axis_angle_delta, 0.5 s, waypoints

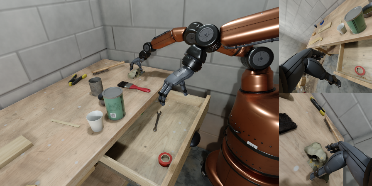R 503 -690 204, 4 -4 -100, 63 -78 5, 81, tips 13 -11 103, 18 89 104, 4 89 105, -11 90 102. L 559 -40 383, 0 0 -100, -100 0 0, 81, tips 13 10 103, 18 -89 104, 3 -89 105, -11 -90 102. Camera 809 395 718, -24 -81 -53, -94 32 -7

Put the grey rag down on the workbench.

right position: -4.0 5.2 8.6; thumb: 0.0 0.0 0.0; index: 0.0 0.1 0.0; middle: 0.0 0.0 0.0; ring: 0.0 0.0 0.0
left position: 0.0 0.0 0.0
